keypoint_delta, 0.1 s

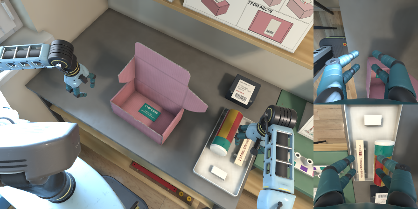R 381 800 283, -2 100 0, -86 -2 52, 48, tips 18 -32 131, 19 32 131, -19 32 131, -19 -32 131. L -242 764 487, 8 99 12, 55 -14 82, 29, tips 19 22 131, 19 -23 131, -19 -22 131, -19 22 131. Base. Camera 940, 5 88 48, 100 -5 0

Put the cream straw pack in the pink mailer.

R524502499502500503509502498t500500500i500499500m500500500r500500500 L500500500502499504497500496t500501501i500500500m500500500r500500500 B500500500
